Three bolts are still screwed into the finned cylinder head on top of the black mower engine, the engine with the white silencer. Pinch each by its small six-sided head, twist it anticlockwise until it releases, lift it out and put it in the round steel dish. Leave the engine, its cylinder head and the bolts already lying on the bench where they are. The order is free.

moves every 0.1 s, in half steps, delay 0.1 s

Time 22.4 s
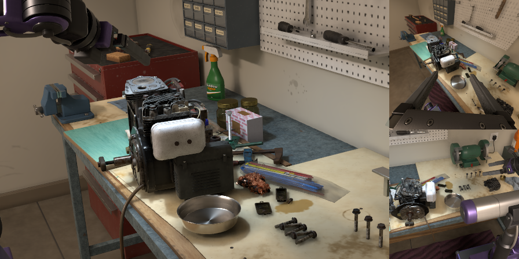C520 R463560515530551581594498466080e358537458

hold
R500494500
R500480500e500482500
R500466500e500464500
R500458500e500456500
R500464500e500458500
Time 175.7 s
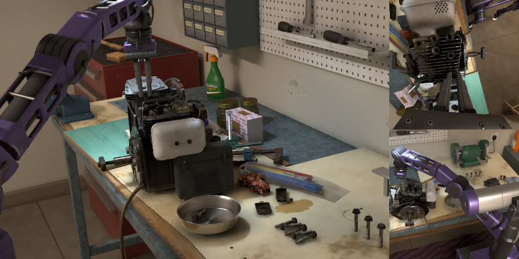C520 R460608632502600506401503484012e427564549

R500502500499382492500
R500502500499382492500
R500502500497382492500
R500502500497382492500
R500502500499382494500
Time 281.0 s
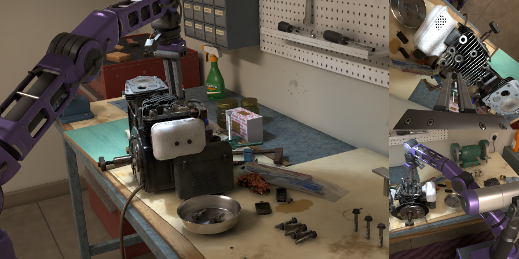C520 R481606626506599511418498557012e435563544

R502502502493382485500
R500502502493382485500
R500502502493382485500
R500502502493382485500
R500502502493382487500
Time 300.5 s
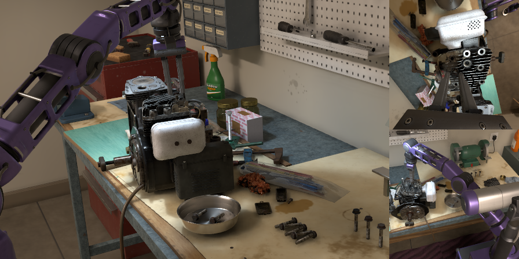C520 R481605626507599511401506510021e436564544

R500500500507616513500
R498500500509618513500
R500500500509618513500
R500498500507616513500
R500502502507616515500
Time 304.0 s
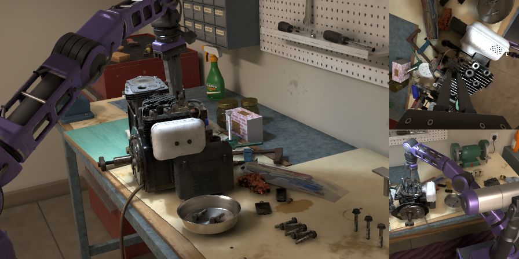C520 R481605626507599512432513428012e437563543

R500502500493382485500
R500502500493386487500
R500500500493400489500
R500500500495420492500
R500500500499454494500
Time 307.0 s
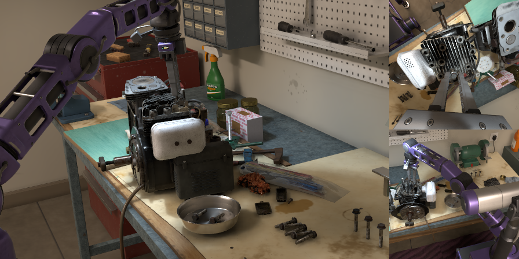C520 R481605626507599512528487595021e433563545

R500500500507618513500
R500500500509618513500
R500500500509612513500
R500498500505582510500
R500502502501546506479
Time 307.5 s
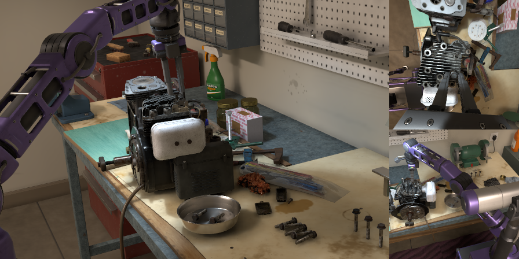C520 R481605626508599512598490520021e432562546

R500502500500508500500
R500500500498476496500
R500502500497434494500e511500493
R500502500493400489500
R500502500493386487500
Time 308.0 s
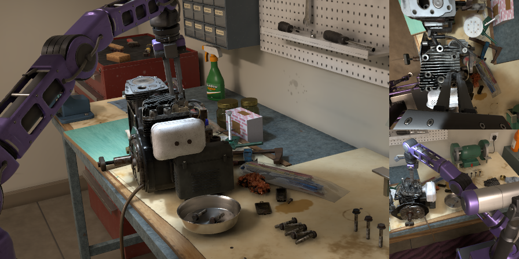C520 R481605626507599512597490523012e433563546

R500504500493384485500
R502504500493382485500
R502504500491382485500
R502504500493384485500
R502504500493384485500
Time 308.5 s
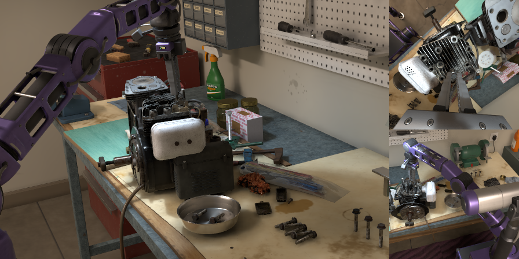C520 R481605626507599512524487596012e434563545

R502504500493382487500
R502504500491382487500
R502504500493384485500
R502504500493384485500
R502502500493382487500
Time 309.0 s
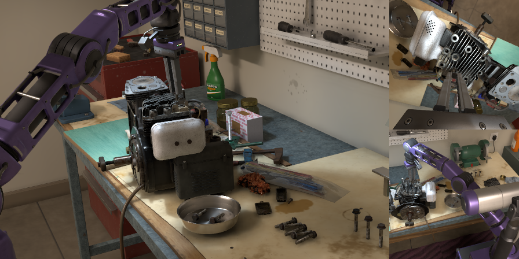C520 R481605626507599512425497566012e435562544

R502502502491382485500
R500502502491382485500
R500502502493382485500
R500502502493384485500
R500502502493384485500
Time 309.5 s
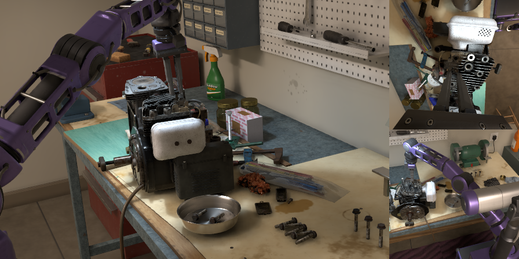C520 R481605626506599512408510463012e437564544

R500502502493382485500
R500502502493382485500
R500502500493382485500
R500502500493386487500
R500500500495400490500
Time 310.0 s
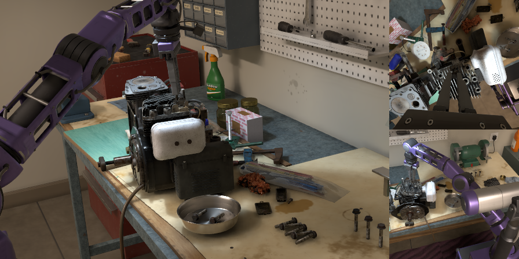C520 R481605626507599511491512401012e438564543

R500500500495420492500
R500500500498454496500
R500500500500484498500
hold
hold
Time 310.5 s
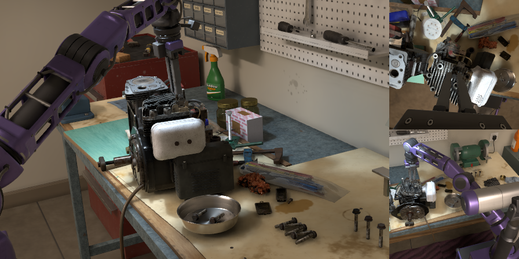C520 R481605626507599512548507413012e439564543

R500500500502532504510
R500500500505566506509
R498500500507592511500
R500498500507608513500
R500500502507614515500
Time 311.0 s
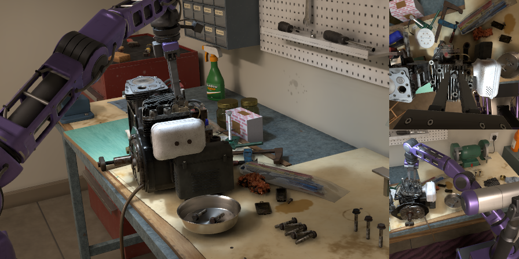C520 R481605626507599512508512401021e438563542

R500500500507616513500
R500498498507618513500
R498500502507618515500
R500502500509616515500
R500500498507616513500
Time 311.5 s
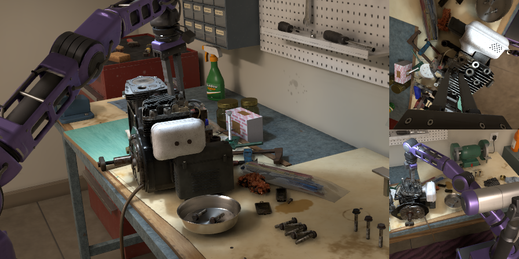C520 R481605626507599512416513448021e436563543

R500498498507618513500
R500502502507618515500
R500500500509616515500
R500500500509616513500
R500498500507618513500
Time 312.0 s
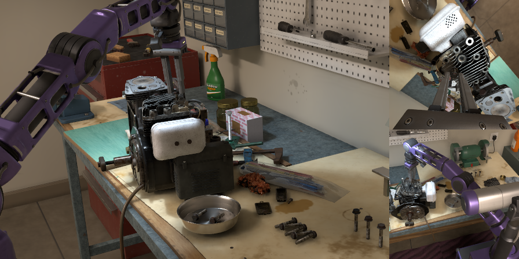C520 R481605626507599512414500551021e435562544

R500500500507618515500
R500502502509616515500
R500498500509616513500
R500500500507616513500e502502500
R500502500507618515500
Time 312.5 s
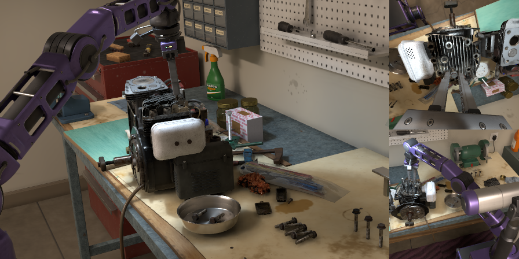C520 R481605626508599512506487599021e433562545

R502500500509618515500
R500498500509616513500
R500500500507616513500
R500500500507612513500
R500502502505582510500
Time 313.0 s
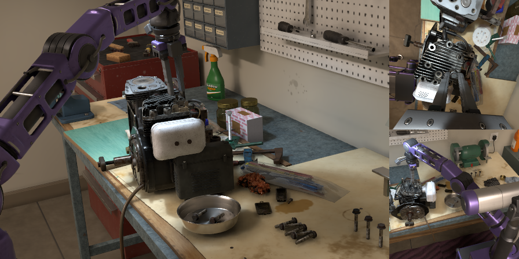C520 R481605626508599512591488539021e433562545

R500498500503546506479
R500500500502508500500
R500502500498476496500
R500502498495436492500
R500502498493402489500
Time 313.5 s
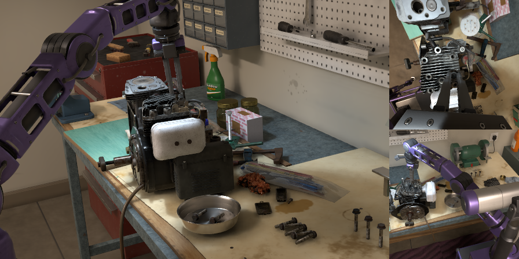C520 R481605626508599512599491508012e432562545

R500502498493386487500
R502504500491382485500
R502504500491380483500
R502504500491380485500
R502504500493382485500
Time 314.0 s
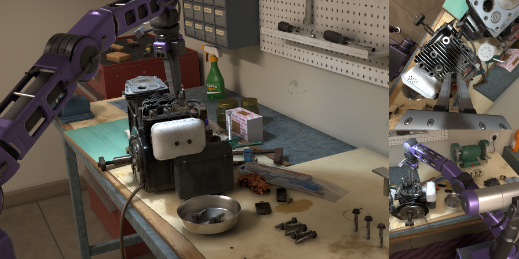C520 R481605626507599512545486588012e434562545

R502504500493382485500
R502504500493382485500
R502504500491382485500
R502504500491382485500
R502504500491382487500
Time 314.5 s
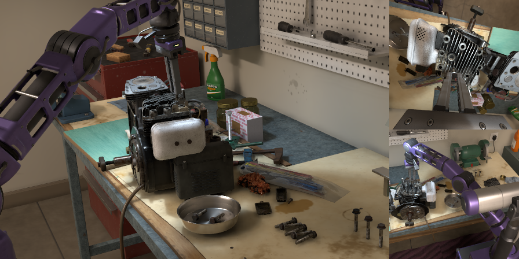C520 R481605626508599512441495580012e435562543

R502502502493382487500
R502502502493382485500
R502502502493382483500
R500502502493384483500
R500502502493384485500
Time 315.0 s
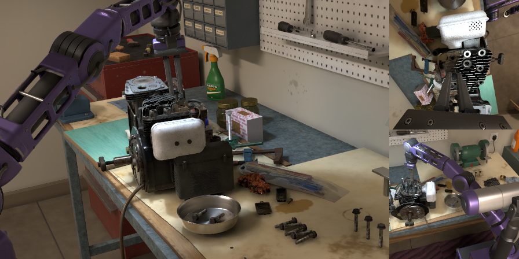C520 R481605626507599512402509484012e437562543

R500502502491382485500
R500502502491382485500
R500502502493382485500
R500502502493382485500
R500502500493386485500
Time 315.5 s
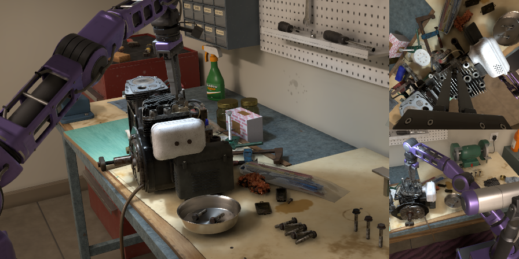C520 R481605626507599512470513406012e438564543

R500500500495400488500
R500500500497420492500
R500500500496454496500
R500500500498484498500
hold
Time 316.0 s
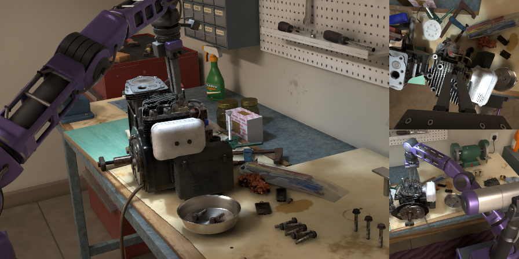C520 R481605626507599512547507412012e439564542

hold
R500500500502532504510
R500500500505566508509
R500500500507592511500
R500498498507608513500
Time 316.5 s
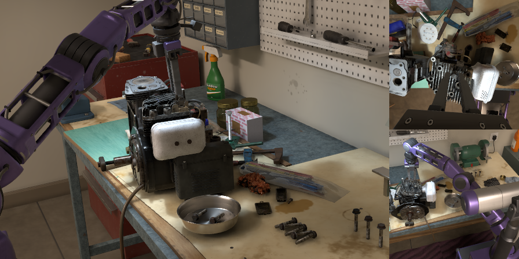C520 R481605626507599512527510404022e438564543

R498500500507614515500
R500500500507616515500
R500500500507618513500
R500502502507618513500
R500500500507616515500
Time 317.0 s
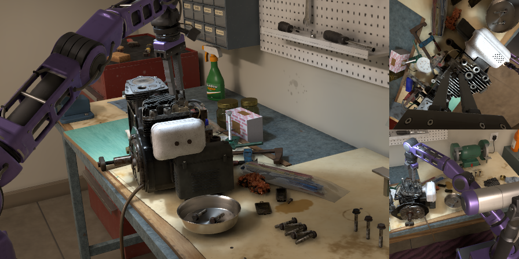C520 R481605626507599512429514431021e437563543

R500500500509616515500
R500500500509618513500
R498498500507618513500
R500500500507618515500
R500500500507616515500
